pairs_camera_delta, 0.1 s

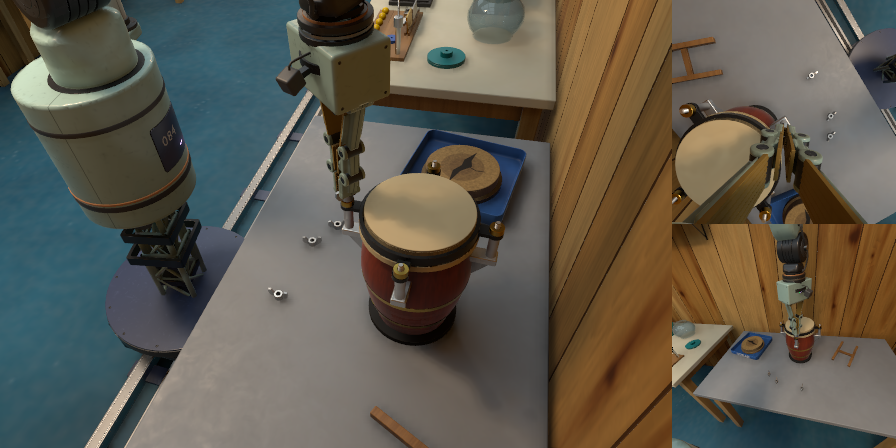R 16 -66 755, 6 69 72, -51 -60 62, 3. Base. Camera 1470, -7 -69 -72

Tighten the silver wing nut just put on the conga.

rotation rx=+1.3 ry=+14.1 rz=+14.6 grip=-3 | base forward=+0 left=+0 turn_left=+0.0
